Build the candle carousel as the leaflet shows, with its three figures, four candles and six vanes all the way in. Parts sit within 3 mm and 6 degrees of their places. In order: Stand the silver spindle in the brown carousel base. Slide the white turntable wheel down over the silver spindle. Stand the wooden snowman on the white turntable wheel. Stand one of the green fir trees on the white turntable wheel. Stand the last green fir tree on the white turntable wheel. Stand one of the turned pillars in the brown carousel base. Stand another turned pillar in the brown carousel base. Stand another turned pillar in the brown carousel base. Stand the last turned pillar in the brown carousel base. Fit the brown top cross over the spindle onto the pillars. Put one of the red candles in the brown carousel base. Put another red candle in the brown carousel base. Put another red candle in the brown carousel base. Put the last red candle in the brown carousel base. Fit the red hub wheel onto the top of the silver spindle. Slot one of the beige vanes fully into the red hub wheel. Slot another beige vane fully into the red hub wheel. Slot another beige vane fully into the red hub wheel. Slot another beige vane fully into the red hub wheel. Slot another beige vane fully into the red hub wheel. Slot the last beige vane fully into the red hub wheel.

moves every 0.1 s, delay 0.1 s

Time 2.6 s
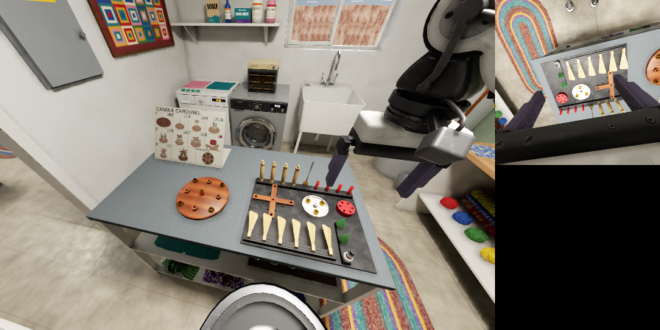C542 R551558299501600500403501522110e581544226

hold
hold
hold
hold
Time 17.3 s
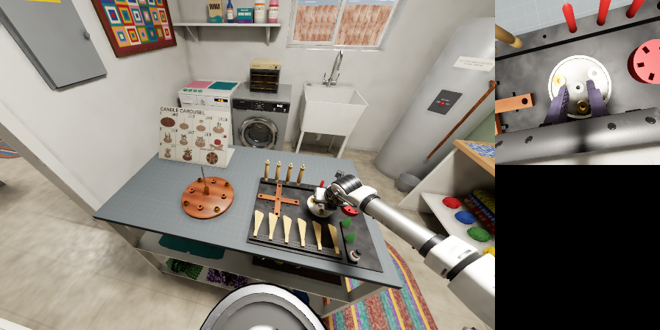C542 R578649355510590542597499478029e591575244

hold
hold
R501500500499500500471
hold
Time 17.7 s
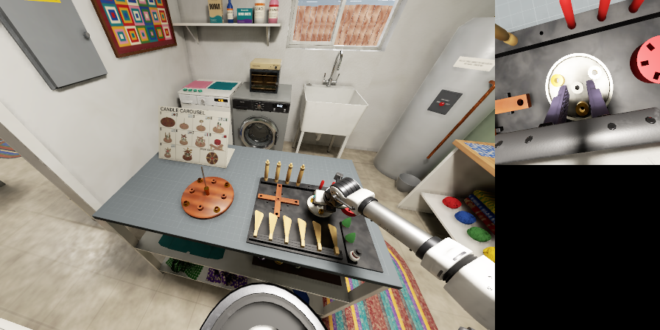C542 R578651354510590542597499477029e591577244

hold
hold
hold
hold
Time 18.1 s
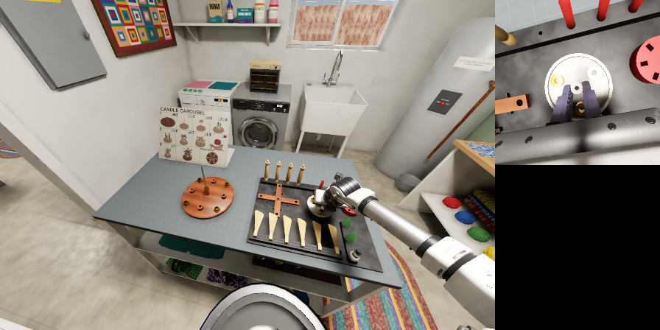C542 R578651354510591541597499477017e591576245

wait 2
R499489500
R496479501
R487472501
R475471503
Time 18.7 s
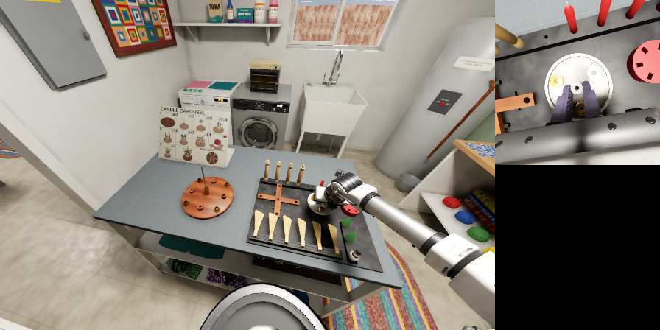C542 R577645355510591541597499477017e591574244

R460471504
R450473505
R445476506
R443478506
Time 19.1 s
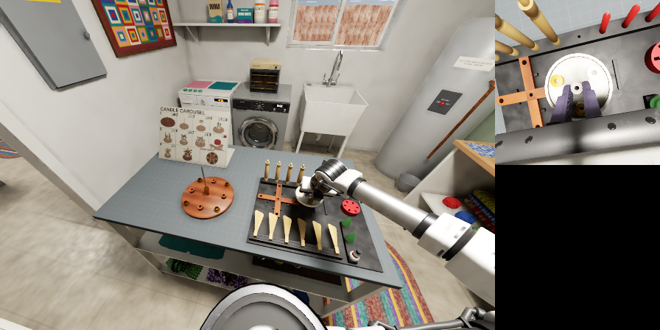C542 R560633356511591541597499477017e590567250

R442479506
R443479506
R443480506
R443480506
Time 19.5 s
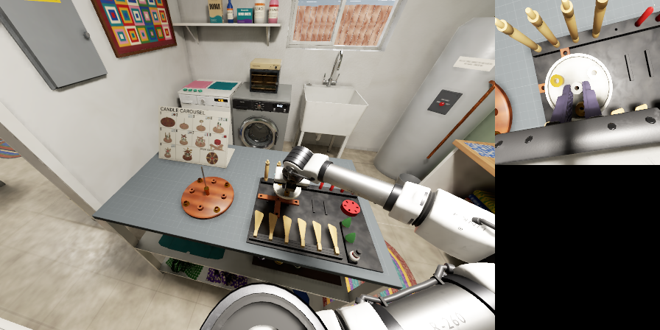C542 R536624359511590541597499477017e587560264

R443480506
R442480506
R442480506e474489545
R443480507e473500547
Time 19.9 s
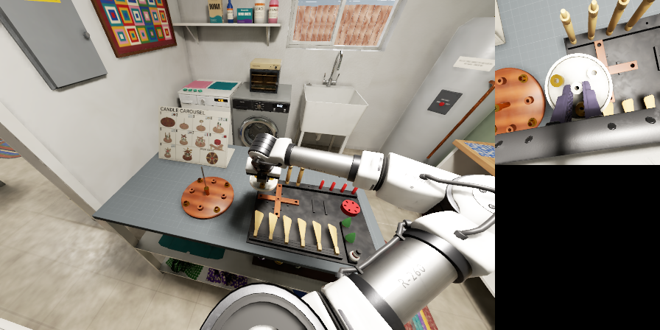C542 R512616362511590541597499477017e579554282

R443480507e469498546
R443481506e465495544
R447482506e465503542
R453484505e467506536
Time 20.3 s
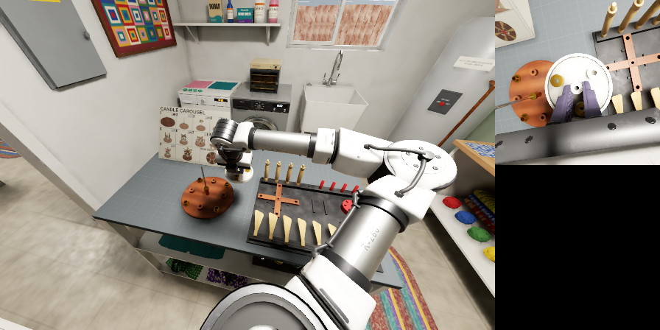C542 R488608365510590541597499477017e566552301

R465488504
R477491503
R489495501
hold
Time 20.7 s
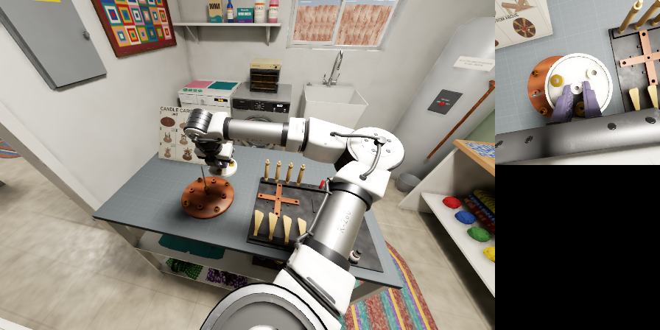C542 R475603367510590541597499477017e555552313

hold
R500500500
hold
R494500502
R484500504
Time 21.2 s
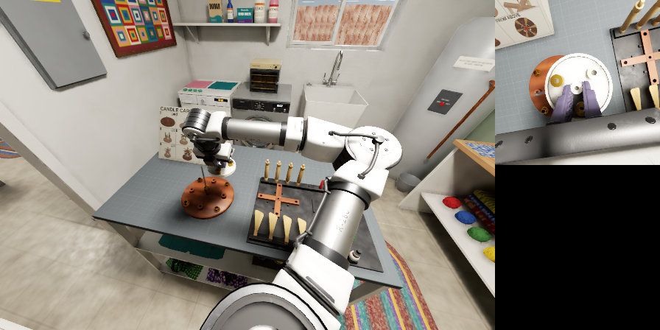C542 R474603367510590542597500477017e554552313

R474500506
R469501507
R468501507
R468500507
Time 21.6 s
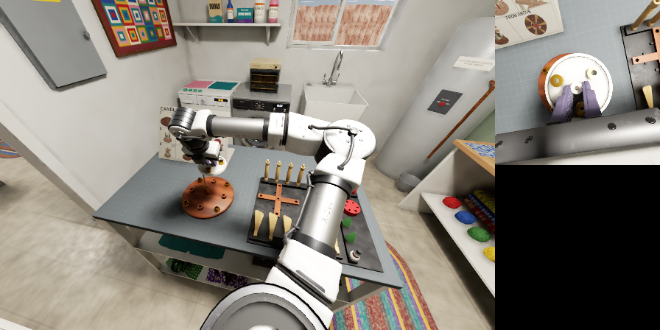C542 R464603369510590541597499477017e546551318

R473503506
R482507504
R491510502
R497510501
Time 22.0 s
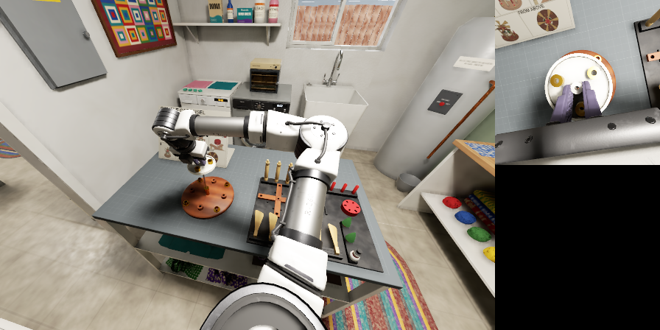C542 R454605371510590542597499477017e536551324

R499507500
R500503500
hold
hold
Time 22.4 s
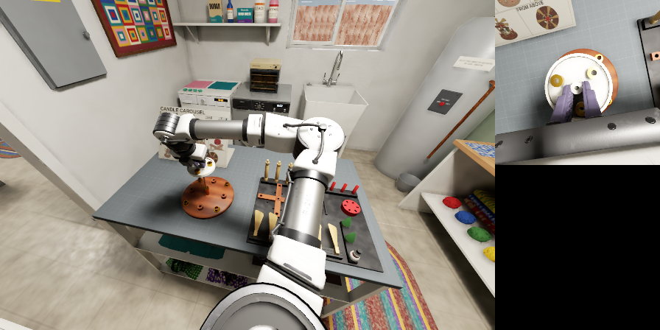C542 R453607372510590542597500477017e535553325

hold
R500512500
R500524500
R500532500
R499534500
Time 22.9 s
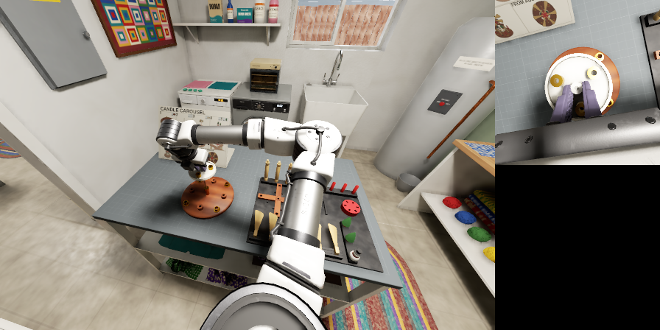C542 R454614372510590542597500477017e535555325

R499535500
R500536500
R500534500
R500531500
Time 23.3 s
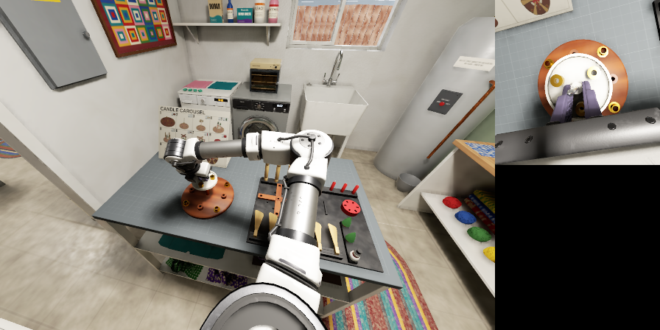C542 R453629372510590542597500477017e535561328

R500525500
R500517500
R500509499
R500503500500500500511
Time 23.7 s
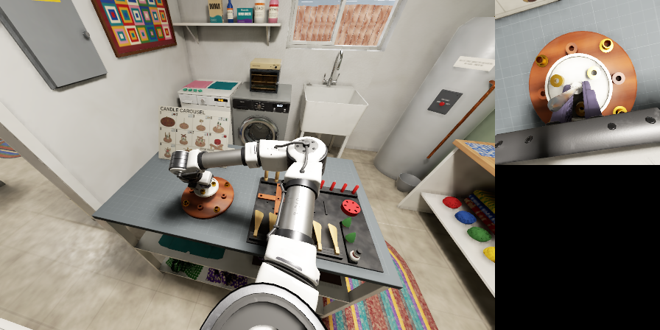C542 R453638372510590542597500477017e534567329

hold
hold
hold
hold
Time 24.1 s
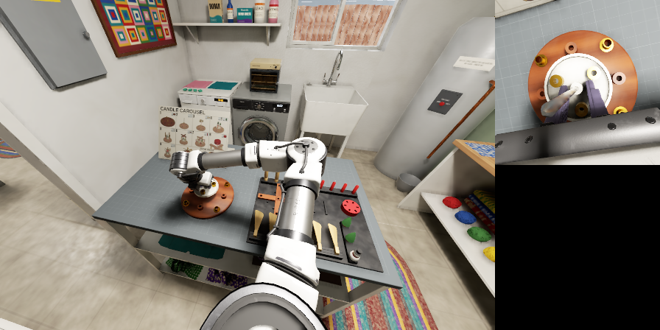C542 R453638372510590542597500477028e534567329

hold
R499490495
R498479490
R497471487
R497469486499500500500
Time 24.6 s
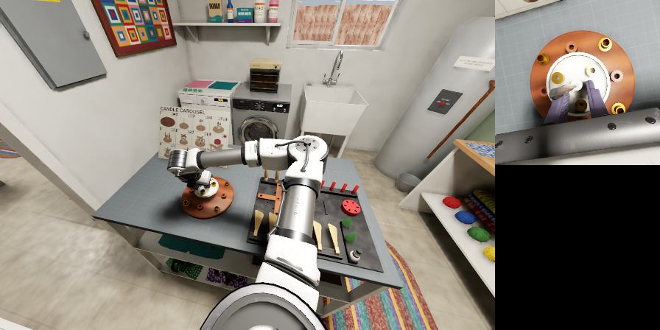C542 R453634370510590542597500477028e534565329

R499473484
R504478482498500500500
R515485480497500500500
R528490477496500501500
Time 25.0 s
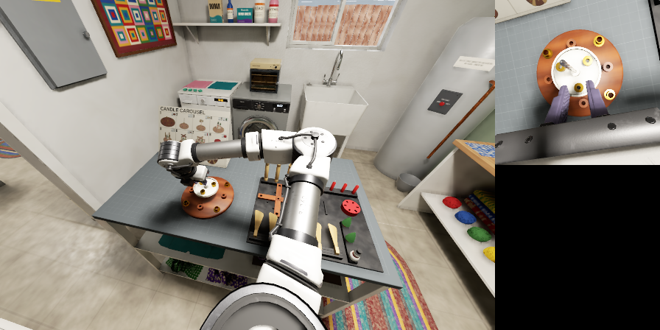C542 R453623363510591541597500478028e536559327

R541496475496500501500
R550499475496500501500
R555501475495500501500
R557502476495500501500e554509457
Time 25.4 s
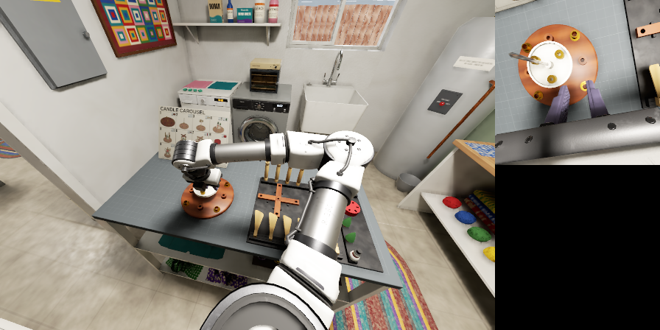C542 R468620353508593536597500478028e552557317

R557503477495500501500
R557504477494500501503
R557504477494500501500
R556504477495500501500
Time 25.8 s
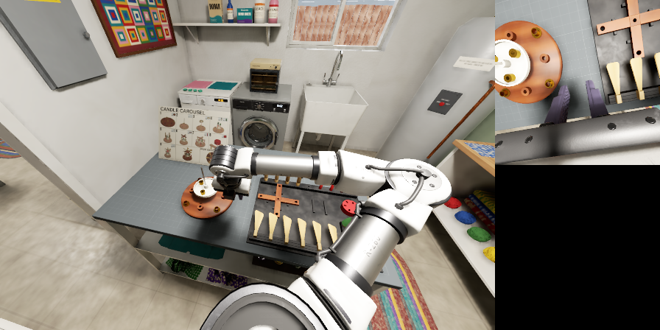C542 R491622343507595529598500478028e573561297

R556504477495500501500
R557504477494501501500
R557504478494501501500e520514434
R557503478495500501500e513515435
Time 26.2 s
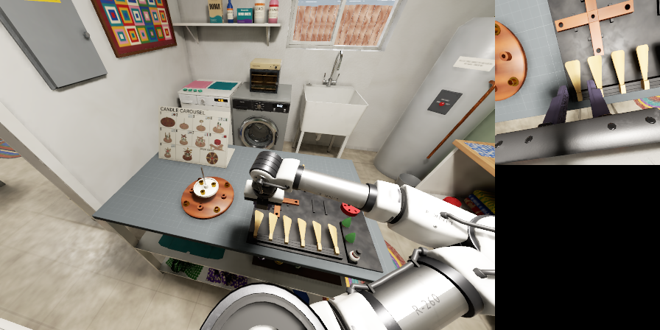C542 R515624333505597522598500478031e587566270

R557503478495500500500e509513436
R557504477495500500500
R556504477495500501500
R556504478495500501500
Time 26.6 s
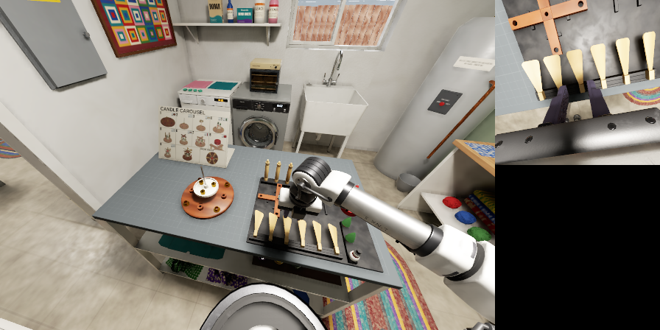C542 R539625324503599515598500478031e591572243

R557504478495500500500
R557505478495500500500
R557506477495500500500
R556507478496500500500
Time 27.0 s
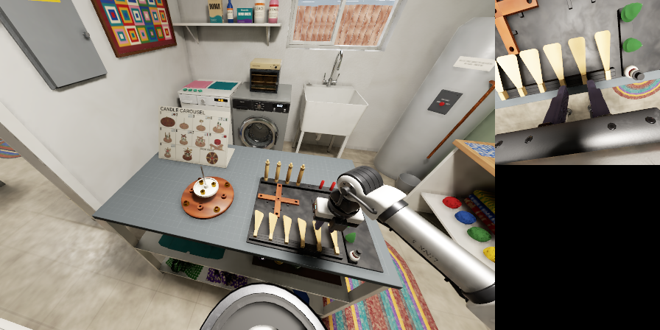C542 R562627314501600507598500478031e588575223

R551511479496500500500e493507478
R544514482496500500500e495509484
R530515488
R518514492498500500500
